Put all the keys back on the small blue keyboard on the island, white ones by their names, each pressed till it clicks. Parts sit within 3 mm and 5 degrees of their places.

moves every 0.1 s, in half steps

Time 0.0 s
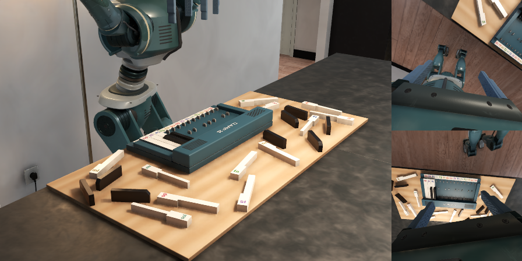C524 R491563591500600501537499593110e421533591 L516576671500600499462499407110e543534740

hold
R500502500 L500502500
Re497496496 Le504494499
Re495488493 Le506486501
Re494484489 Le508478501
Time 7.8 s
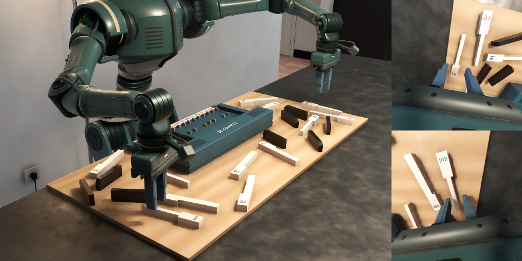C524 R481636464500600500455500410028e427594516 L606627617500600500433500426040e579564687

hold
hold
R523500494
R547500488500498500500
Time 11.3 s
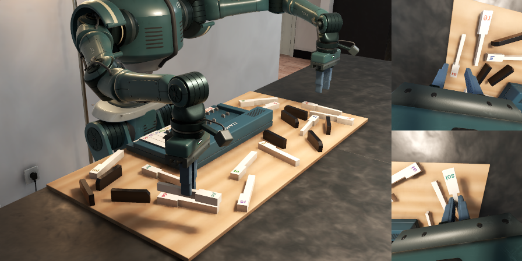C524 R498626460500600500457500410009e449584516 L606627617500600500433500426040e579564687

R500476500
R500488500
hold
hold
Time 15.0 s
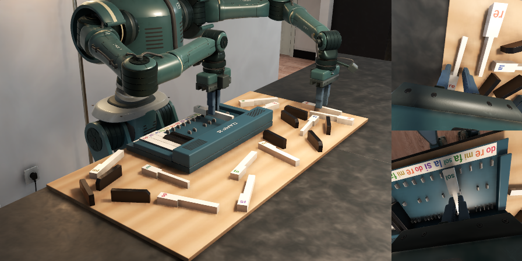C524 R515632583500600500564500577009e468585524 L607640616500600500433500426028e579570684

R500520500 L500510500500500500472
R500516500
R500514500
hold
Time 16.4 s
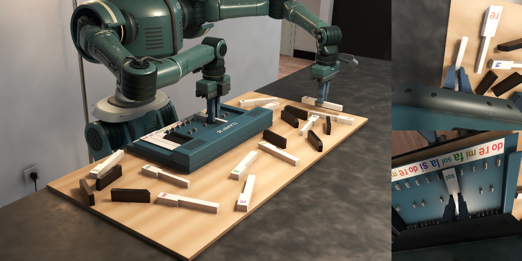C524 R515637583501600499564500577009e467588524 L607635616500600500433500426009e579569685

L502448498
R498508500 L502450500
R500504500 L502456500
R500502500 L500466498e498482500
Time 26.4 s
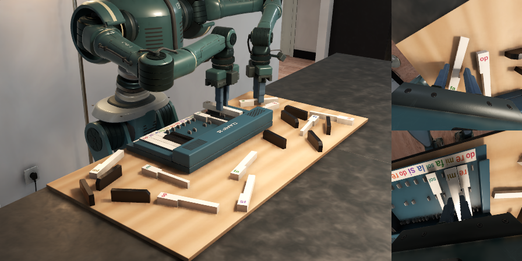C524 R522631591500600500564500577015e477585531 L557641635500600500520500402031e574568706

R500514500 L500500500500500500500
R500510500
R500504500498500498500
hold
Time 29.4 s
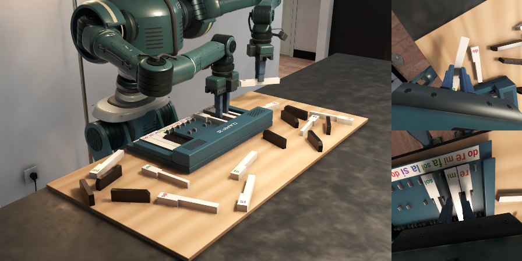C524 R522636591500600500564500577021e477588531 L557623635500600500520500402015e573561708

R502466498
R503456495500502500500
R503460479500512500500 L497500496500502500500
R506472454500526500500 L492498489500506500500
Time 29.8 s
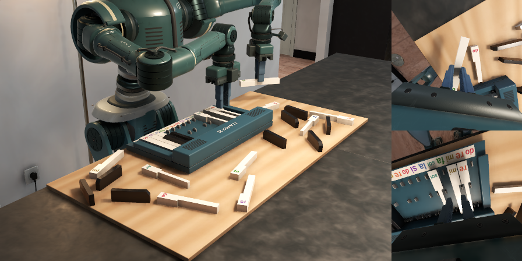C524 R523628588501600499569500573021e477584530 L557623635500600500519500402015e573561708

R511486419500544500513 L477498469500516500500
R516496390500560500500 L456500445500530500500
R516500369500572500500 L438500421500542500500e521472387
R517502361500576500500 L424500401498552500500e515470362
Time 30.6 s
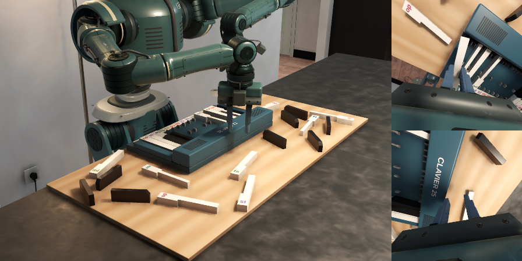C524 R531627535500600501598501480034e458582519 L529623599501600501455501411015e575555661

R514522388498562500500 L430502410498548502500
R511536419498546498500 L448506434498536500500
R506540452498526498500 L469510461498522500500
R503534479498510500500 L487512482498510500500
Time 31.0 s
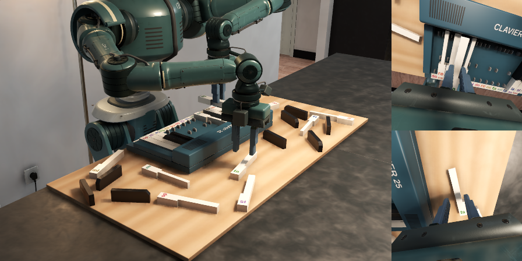C524 R533634520500600501588500452034e457584519 L519625587501600500436500423015e568556643

R503520495 L497510494
R502510502
hold
hold
hold
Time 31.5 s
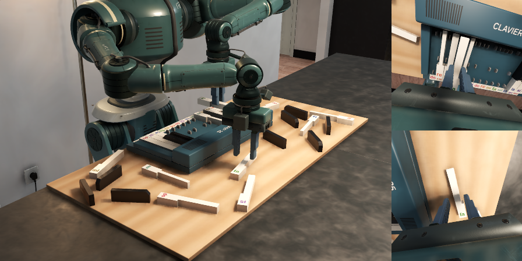C524 R533636520500600500588500452034e457585519 L518626587501600499435500424015e568557642

R500510500 L504508499
R500518500 L506516497498500500500
R500522500 L504522497
R500520500 L500522500
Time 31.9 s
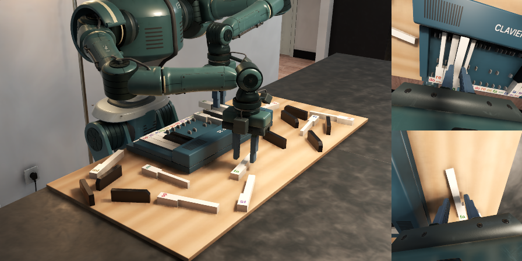C524 R533639520500600500588500452034e457586519 L519628586500600499436499424015e569559642

R500516500 L500518500
R500510500500500500466 L500516500
L500516500
L500514500
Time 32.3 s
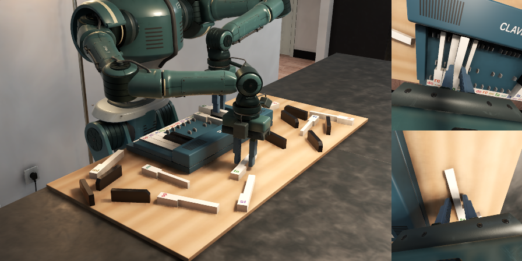C524 R533641520500600500588500452023e457587519 L519632586500600499435499424015e569561641

L500508500
hold
hold
hold
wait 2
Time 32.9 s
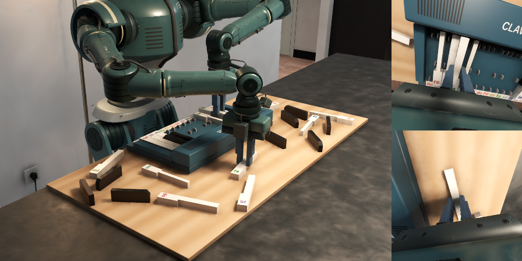C524 R533641520500600500588500452015e457587519 L519633586500600498435499424015e569561641

R500496500 L500506500
R500488500 L500512500
R500474500 L500514500
R500464500 L500510500500500500510
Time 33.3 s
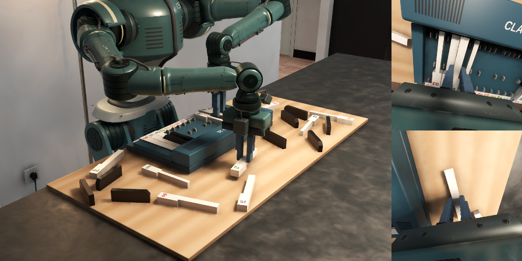C524 R533638520500600500588500452015e457586519 L519635586500600498436499424015e569562641

R502454500 L502506502500500498506
R502450500 L502502502
R502450500 L502500502
R502454502 L502496502500500500500
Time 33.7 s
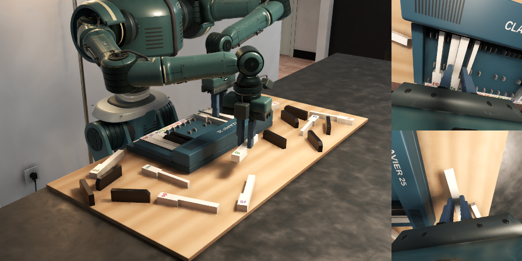C524 R533627520500600500588500453015e458581519 L519635586501600498436499424021e569562641

R500464500500502500500 L500490500
R500476500 L500484500
R500490500500500500500 L498488498
R500496500 L498494498502500502479
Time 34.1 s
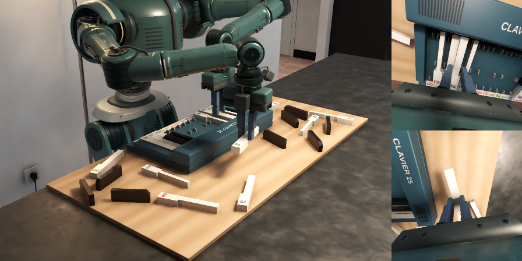C524 R533623520500600500588500452015e458579519 L519633586501600498435499424021e569561641

L497498496
L497500496502500502500
L498502498
L500506500502500500500
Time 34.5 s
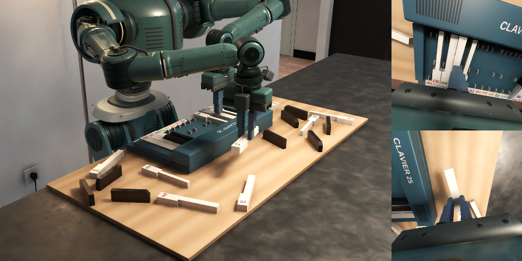C524 R533623520500600500588500452015e458579519 L519633586500600500436500424000e568561640

L500510500
L500512500
L500514500
L500518502
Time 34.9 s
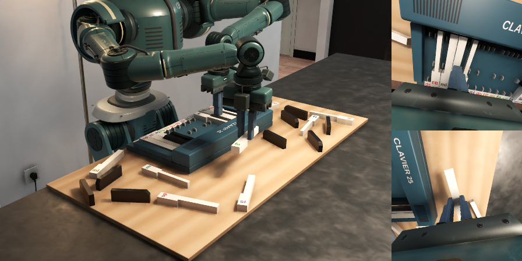C524 R533623520500600500588500452015e458579519 L519635586500600500436500424000e568562640

L500518502
L500516502
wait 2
L500510502
L500506502
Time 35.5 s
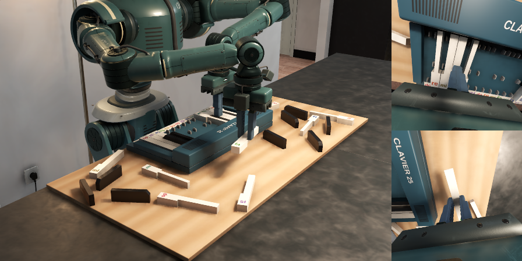C524 R533623520500600500588500452015e458579519 L519635586500600500436500424000e568563640

L500504502
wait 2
R497500505500506500500 L500492500
R490500510500514500500 L502478500
R474500525500532500500 L504464501500498500500e499476506
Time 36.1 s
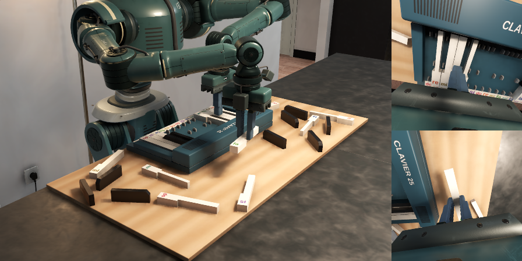C524 R532623521500600500585500448015e457579518 L519633586500600500436500424000e568562640

R458500540500552500500 L507460507500492500500e502472514
R441502557500574500500 L523468518500474500500e514476532
R430502567502590500500 L544482533500454500534
R425500572502598500500 L570492551500432500500
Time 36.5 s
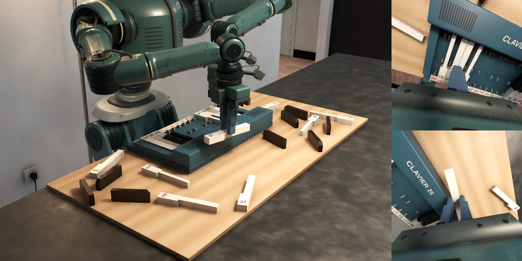C524 R520623531501600499550499414015e447581515 L524627589500600500450500413000e571557647

R423500574502598502500 L586498565500416500500
R423498574502598502500 L593500571500406500500
R423500572500598502500 L593502571500404498500e521496610
R426500567500594502500 L591512570502406498500e514502605
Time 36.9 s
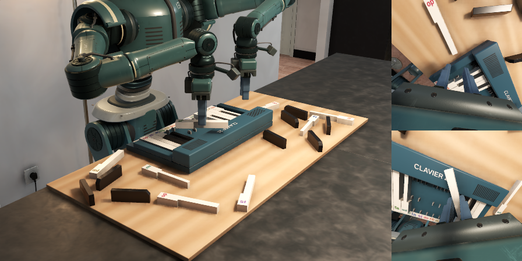C524 R504623546500600499482499402015e437583514 L543627604500600500514500401034e577557669

R433502562502584502500 L584522565502412500500e508512594
R451504547502564502500 L568532551502430500500
R469508532500544502500 L546536535500452498500
R484510515500522502500 L525532516500476498500
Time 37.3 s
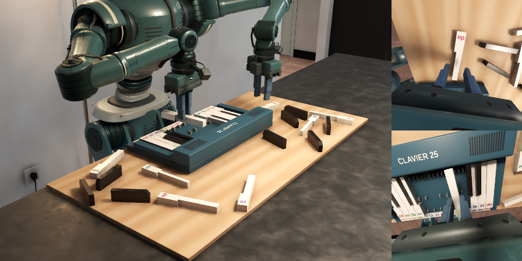C524 R493624556500600500439500421015e432584514 L557632615500600500561500421034e578560685

R493510505500508500500 L509526507
L502514502
R500502500
hold
hold
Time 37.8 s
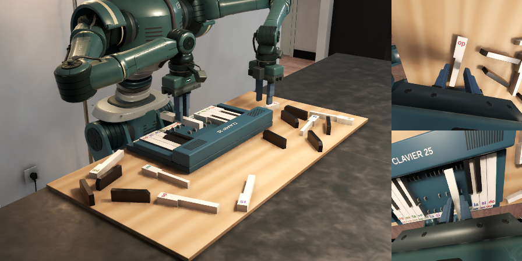C524 R492626557500600500436500423015e432585514 L559636616500600500564500423034e578562686

R507512495 L500510498
R510526490 L499520496
R509532492 L500524498
R504530497500500500500 L500522500
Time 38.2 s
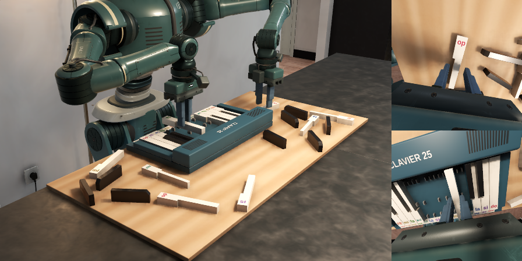C524 R494630555500600500436500423015e432587514 L559639615500600500563500423034e579563685

R500524500 L500516500
R498520500 L500510500500500500466
R500516498
R500514500
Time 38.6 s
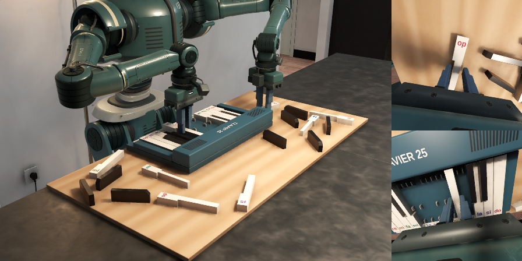C524 R494634555500600500436500423015e431589514 L559641615500600500563500423022e579564684

L500500500
hold
hold
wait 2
R500508500 L500494500
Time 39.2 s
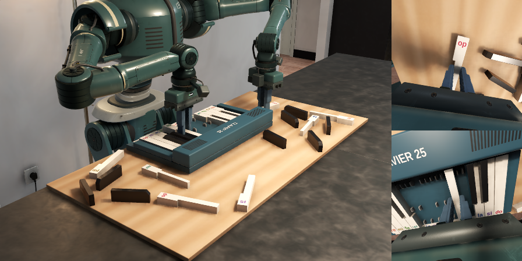C524 R494635555500600500436500423015e431589514 L559641615500600500563500423015e579564684

R500516500 L500488500
R500518500 L500476500
R500518498 L500466500
R500514498 L500454500
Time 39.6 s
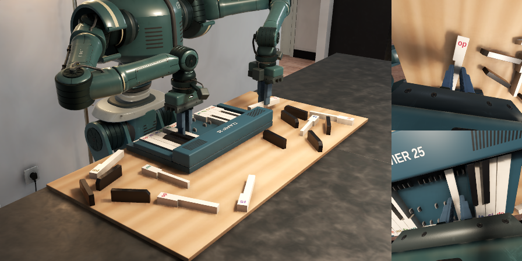C524 R494637555500600500436500423015e431590515 L558636615500600500563500423015e579562685

L500448498e495472505
R500510500 L502450498
R500504500 L502456498
L502466498
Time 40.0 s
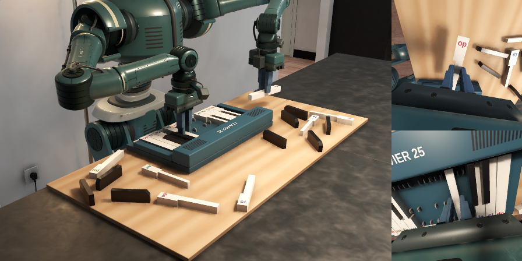C524 R494637555500600500436500423015e431590515 L559626615500600500563500423015e578557687

L500476500
L500490500
hold
hold
L500500500
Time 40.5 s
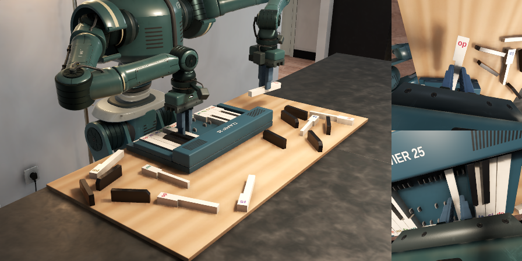C524 R494637555500600500436500423015e431590515 L559623615500600500563500423015e577556687

R500504500500500502510 L500500500500498500500
R500502500500500502506 L498498498500494500500
L493498495500486500500
L482498489500468500500
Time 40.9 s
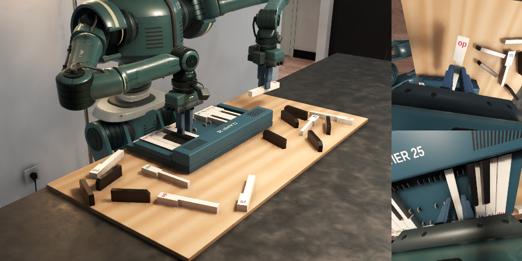C524 R494637555499600500436499423021e431590515 L557623615500600500569500428015e577556687

R500496500 L469500483500448500500
R500486500 L458500477500426500500e497482460
R502474500 L449500474500412498500e496480454
R502464498 L445500473500404498500e493478448
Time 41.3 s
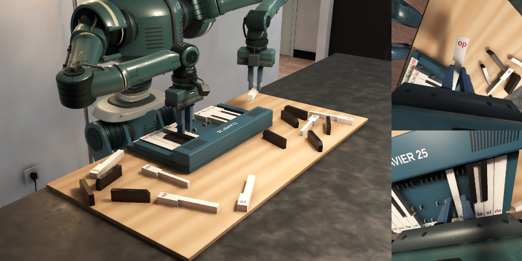C524 R494633555499600500436499423021e432589514 L548623610500600500597500475015e577553679

R501458492 L445500473498404498500e491478447
R501464471500498498500 L446500471498402498500e489478445
R501478447500494500513 L446500471498402500500e484480442
R502490415500490500500 L449500472500408500500
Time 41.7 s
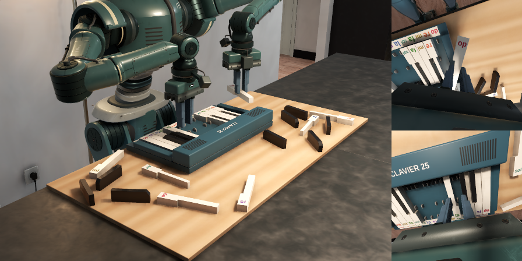C524 R494627548499600500438500421027e429585514 L536623604501600499590500543015e575549667

R503498386500488500500 L453500475500418500500
R503500372500486500500 L464506482498438500500
R503502364498484500500 L478510488498458500500
R503500364498484498500e486488500 L491512495500478500500
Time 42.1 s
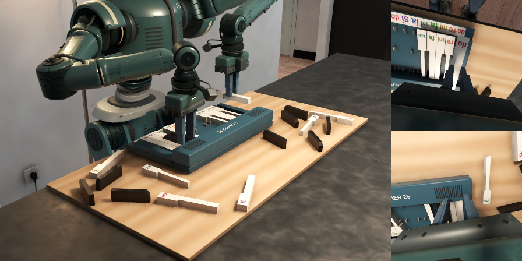C524 R495627521499600500447500415034e422583514 L530625600501600499566500575015e572546659

R503500364498484498500e498484498 L496512499
R503500364498484500500e512492498 L498508500500498500500
R503504364498484500500e524498498
R503510372498486500500e532500499
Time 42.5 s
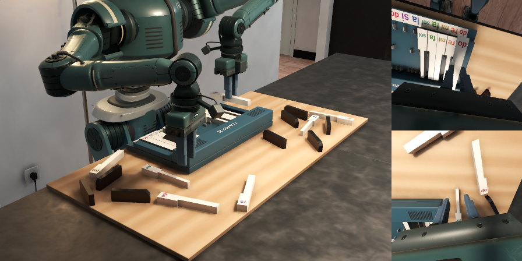C524 R496627492500600501456500410034e424581513 L529626600501600499564500577015e572547658

R503518384498488500500e540502499
R501530411498490500500e538506500
R502538441498492500500e529508501
R503536471
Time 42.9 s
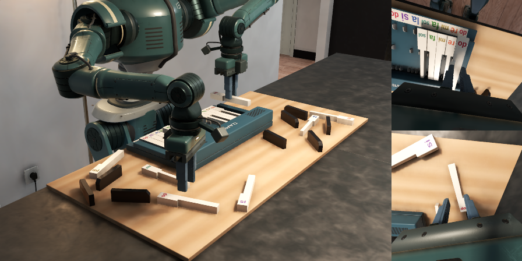C524 R497633476500600501462501407034e431582513 L529626600501600499564500577015e572547658

R502526489
R502514498
R500506500
hold
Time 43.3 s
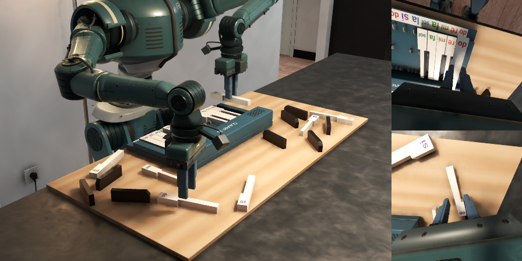C524 R497636475500600500462500407034e432583513 L529626600501600499564500577015e572547658

hold
R504510497 L506508497
R508518497 L511516494498500500500
R506524497 L510520496
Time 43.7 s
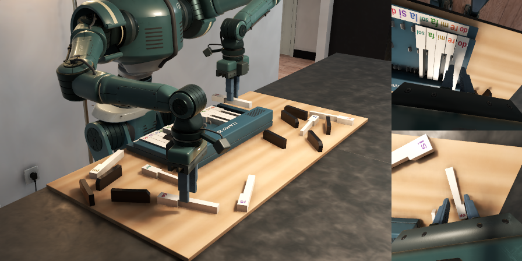C524 R498638475500600500462500407034e433584514 L531628599501600498564501577015e572548658

R502522500 L502520500
R500516500 L498518500
R500510500500500500466 L498516500
L500516500
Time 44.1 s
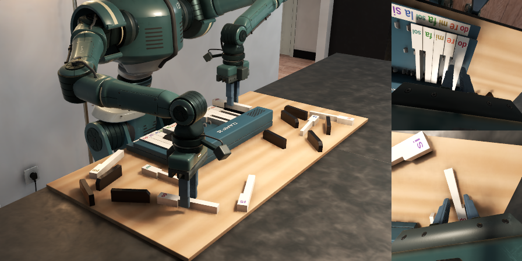C524 R498641475500600500462500407028e434585514 L531632599501600498564501576015e573550657

L500516500
hold
hold
hold
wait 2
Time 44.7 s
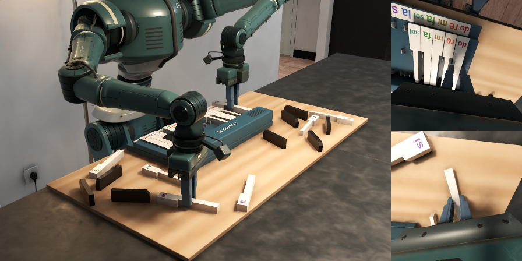C524 R498641475500600500462500407015e434585514 L531633599501600498564501577015e573551656

R500494500 L500510500
R500488500 L502518500
R500476500 L500518500
R500464500 L500512500500500500510
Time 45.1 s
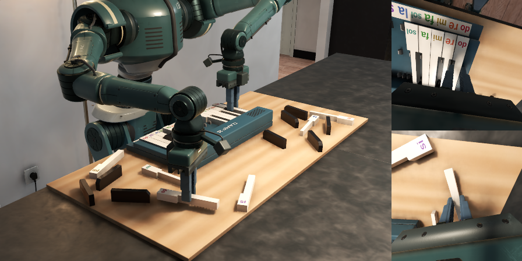C524 R498638475500600500462500407015e433584514 L531636599501600498564501577015e573553656

R502454500 L500508500500500500506
R502450500 L502504500
R500450500 L502498500
R500454500 L500496500
